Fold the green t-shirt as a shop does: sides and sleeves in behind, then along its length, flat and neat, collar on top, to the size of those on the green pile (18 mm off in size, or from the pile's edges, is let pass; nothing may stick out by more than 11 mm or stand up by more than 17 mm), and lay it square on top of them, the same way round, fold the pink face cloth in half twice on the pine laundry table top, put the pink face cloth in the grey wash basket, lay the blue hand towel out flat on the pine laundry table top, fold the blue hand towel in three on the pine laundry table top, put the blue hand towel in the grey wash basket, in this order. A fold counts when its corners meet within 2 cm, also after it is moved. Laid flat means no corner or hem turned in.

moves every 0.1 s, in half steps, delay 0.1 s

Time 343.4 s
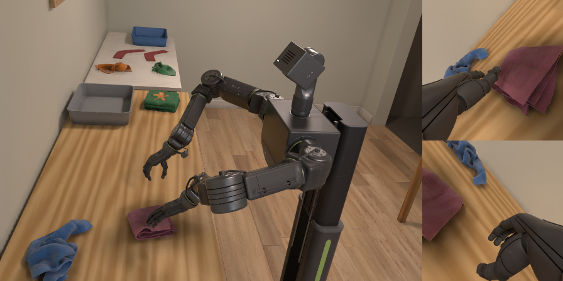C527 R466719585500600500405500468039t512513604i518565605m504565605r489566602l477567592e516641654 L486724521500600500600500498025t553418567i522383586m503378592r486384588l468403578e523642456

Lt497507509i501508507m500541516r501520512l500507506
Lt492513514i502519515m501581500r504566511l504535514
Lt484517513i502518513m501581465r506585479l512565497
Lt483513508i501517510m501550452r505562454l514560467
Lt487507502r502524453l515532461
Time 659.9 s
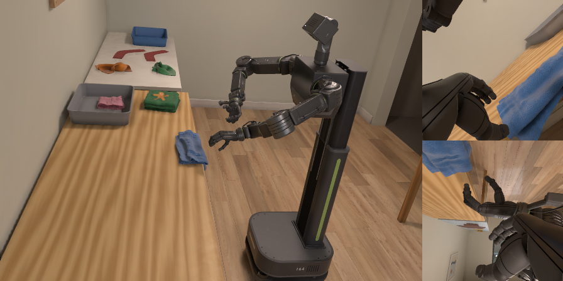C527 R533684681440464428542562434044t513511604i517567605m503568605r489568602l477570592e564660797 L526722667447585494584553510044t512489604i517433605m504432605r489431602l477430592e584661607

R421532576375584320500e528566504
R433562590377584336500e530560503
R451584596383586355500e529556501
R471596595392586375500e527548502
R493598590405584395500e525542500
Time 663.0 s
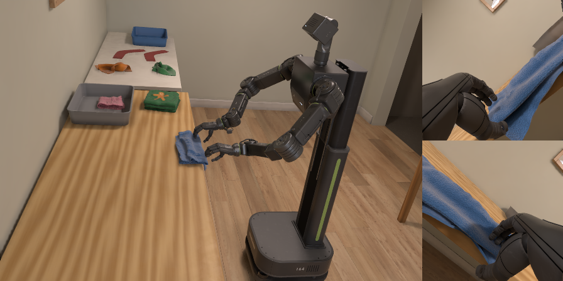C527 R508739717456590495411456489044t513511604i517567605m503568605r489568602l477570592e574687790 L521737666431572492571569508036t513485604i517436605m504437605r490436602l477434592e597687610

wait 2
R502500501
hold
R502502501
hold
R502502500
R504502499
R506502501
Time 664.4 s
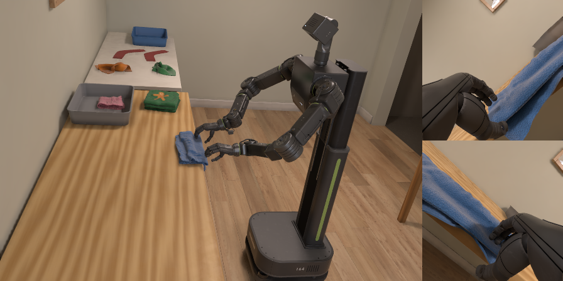C527 R510741718456590495411456489044t513511604i517568605m503568605r489568602l477570592e575688790 L521737666431572492571569509036t513485604i517436605m504437605r490436602l477434592e597687611

R513500501
R513500503m501499500
R513500503m501498500
R511500502
R508500500
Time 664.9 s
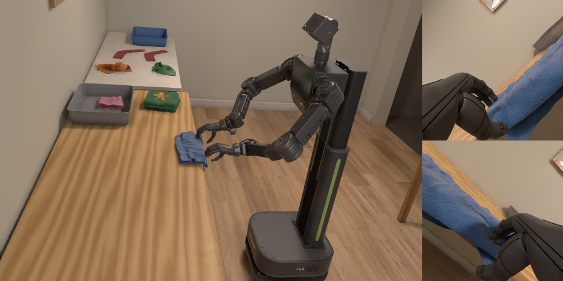C527 R513741718456590495411456489045t513511604i518568605m504568605r489568602l477570592e576688791 L521737666431572492571569509036t513485604i517436605m504437605r490436602l477434592e597687611

Ri499499500
R502500500
Rm499499500
hold
Rm499500500
hold
Ri500501501
Rt500498500i500503501m500502501r500502500l500502500 L502500501t500502500i500498500m500498500r500498500l500498500
R505496503497500507500 L504502501497500507500
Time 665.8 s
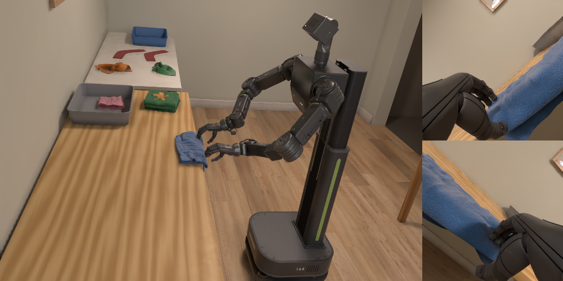C527 R513741718456590495411456489044t513511604i517567606m503567605r489568602l477570592e577689792 L521737666431572492571569509036t513485604i517436605m504437605r490436602l477434592e597687611

R509494504497500513500t500497500i501504500m500504500r500503500l500503500 L509506502497500513500t500504500i500497500m500496500r500497500l500497500e513520509
R512494505496500517500i501504500m500504500 L509508504498500517500e517528512
R511492504497500521500t500498500i500503499r500502500l500502500 L510508506498500519500t500503500i500497500m500497500r500497500l500497500e518532516
R511494504497500523500i500501499 L510510506499500521500t500503500i500497500m500498500r500497500e517530519
R509496504498500525500t500498500r500502500l500501500 L507510504497500521500i500497500m500497500r500497500l500497500e515530521
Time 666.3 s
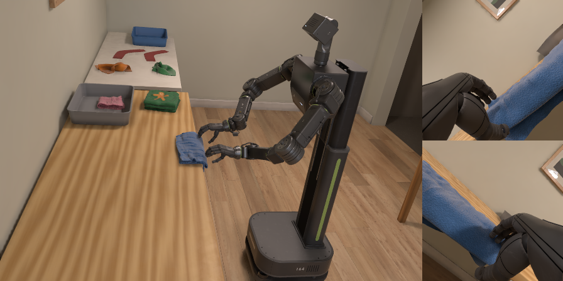C527 R515740719446584493416446490052t512508604i518572606m503572606r489571602l477574592e579690793 L522738667424564491564577507044t513489604i517432605m504432605r489432602l477430592e600691612

R508502506496502528500m500500499r500501500 L505512505497500521500t500503500i500497500m500497500r500497500e514528523
R508506506497502531500r500501500 L503512505496500519500l500498500e514528523
R506508507496500534500 L503510505498500519500t500503500i500498500m500498500r500498500l501500500e512526526
R505508505496500534500m500501500e523528486 L503510505498500519500i500498500m500498500r500498500l500498500e512524526
R505508505496500534500e531534482 L503510503498500519500l500498500e510524526
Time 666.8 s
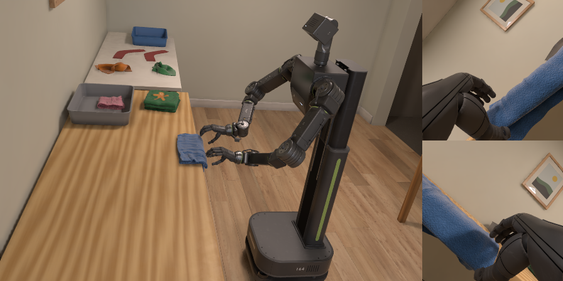C527 R515740720428569491431428492053t512506604i518572605m503572605r489573602l477574592e583694792 L522740668415551490551586506051t512493604i518429605m504429605r489428602l477427592e603697617

R505508505496500536500e534538480 L503510503498500519500e509524529
R505508505496500536500e533536476 L503510503498500519500e509522529
R503506503496500534500e531534474 L501508504498500519500e507520529
R502506501495500530500e528532471 L500508502498500517500e506518527
R500506502496500528500 L500506502497500515500e506516525
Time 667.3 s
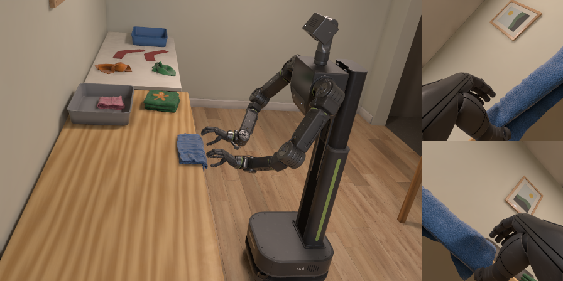C527 R515741721413548490452412495054t512506604i518572605m503573605r489573602l477574592e590702787 L522742668408538489538592505053t512493604i518428605m504428605r489427602l477425592e606702623

R500504502498500525500e517522469 L500504500497500513500
R500504502497500523500 L500504500498500511500e507512521
R500504502499500521500e513516470 L500504500498500511500
R502502501498500517500 L500504502500500508500
hold
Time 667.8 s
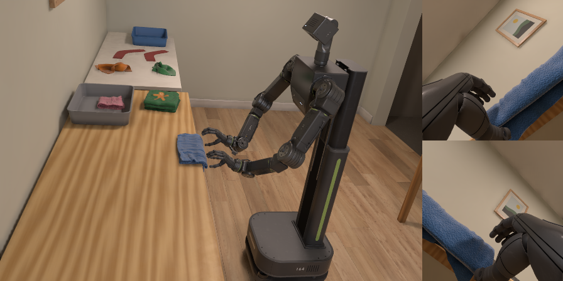C527 R515742721406531489469405496054t512506604i518572605m503573605r489573602l477574592e593707781 L521743668405529489529596503053t512493604i518428605m504428605r489427602l477425592e607705628

L502500500
R500500500
hold
hold
R502502500499500504500t500498500i500502500m500501500r500502500l500501500 L498498500500500502500e505506505
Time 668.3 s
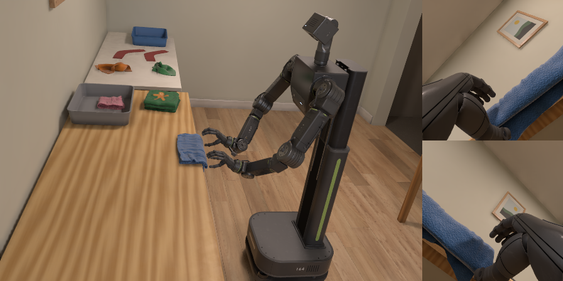C527 R515742721405528488472404497054t512506604i518572605m503573605r489573602l477574592e594708779 L521744668405528489528596503053t512493604i518428605m504428605r489427602l477425592e607706630

R500504502500500508500t500497500i500503500m500502500r500503500l500502499e506510482 L494498499t500501500e506508509
R499508502500500510500m500503500l500502499e509512475 L492498500499500502500e505508511
R499510504500502510500t500498500i500502500r500502500l500502499e508512473 L491498498499500502500e503506512
R499510504498502509500t500498500i500502500m500502500r500502500e506510474 L492498500e503506512
R499506502498500509500l500504499e504508474 L491500498500500502500i500499500m500499500r500499500e503506512
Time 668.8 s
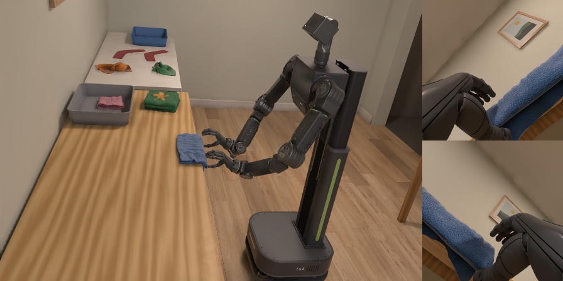C527 R514744722403522489478402497059t512503605i518575605m503575605r489576602l477574592e595709776 L520743668404526488526596503054t512494604i518428605m504428605r489427602l477425592e608707631

R496504501499500506500 L491498498e501504512
R494502501499500506500 L491498498500500502500e501504512
R490500500499500506500e499504478 L492498500e499504513
R487498499499500506500t500499500m500501500l500501500e500504475 L492500500500500502500l500499500e499504513
R484500500e498504474 L491498498e499504515
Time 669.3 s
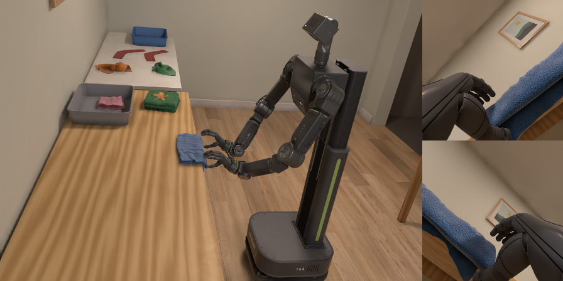C527 R513744722402517489483401498061t512502605i518576605m503576605r489577602l477578591e595711771 L517743668404525489525597503055t512494604i518427605m504427605r489426602l477425592e608708634

R482500500499500504500e494500473 L491498498499500502500e499504515
R482500500499500504500e491498471 L492498500e499504515
R484498500e492498473 L492498500e499504513
R489498498e494498483 L494496499e502504510
R494494499e496498491 L496494499500500502500e503504505
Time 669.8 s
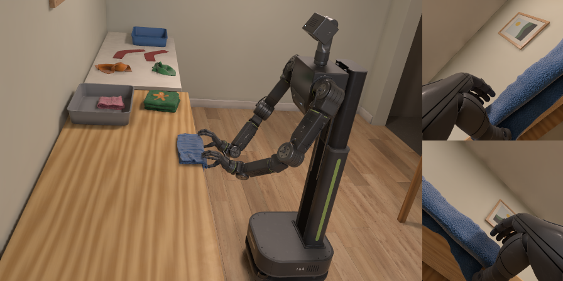C527 R508745722402514488486401498063t512502605i518576605m503577605r489577602l477578591e594711765 L515743668404524488524597502055t512494604i518427605m504427605r489426602l476424591e608709636

R498490499e501500504 L500488500e506504499
R500482500i500499500r500499500l500499500e507502513 L500484500e508502492
R504480501t500501500m501499500l499500500e512504518 L502480500500500500500e509502487
R507480503500500498500t500502500i500498500m501498500r500498500l499500500e515504521 L504480499l500501500
R509482502501500496500t500506500i500496500r500494500l499497500e514504525 L504482501500500498500
